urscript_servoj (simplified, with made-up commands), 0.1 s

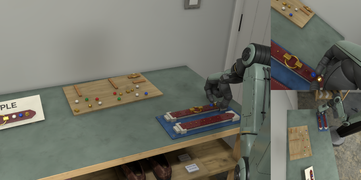R joints 52 10 127 20 -103 -22, 429 -315 890, 0 0 -100, 94 -34 0, 9, tips 22 37 129, 23 77 134, 8 52 89, -13 48 80. Torso joints 576. Base. Camera -10 431 1393, 68 -56 -48, -64 -77 -1
servoj([0.9114, 0.1730, 2.2143, 0.3404, -1.8058, -0.3885])
rq_move(235)
set_thumb([0.022, 0.037, 0.129])
set_index([0.023, 0.077, 0.134])
set_middle([0.008, 0.052, 0.089])
set_ring([-0.013, 0.048, 0.080])
set_torso([0.576])
set_base([0.000, 0.000, 0.0000])

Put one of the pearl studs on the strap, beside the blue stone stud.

servoj([0.9100, 0.1804, 2.2165, 0.3393, -1.8183, -0.3847])
rq_move(236)
set_thumb([0.022, 0.036, 0.129])
set_index([0.023, 0.076, 0.131])
set_middle([0.008, 0.052, 0.088])
set_base([0.000, 0.000, 0.0004])
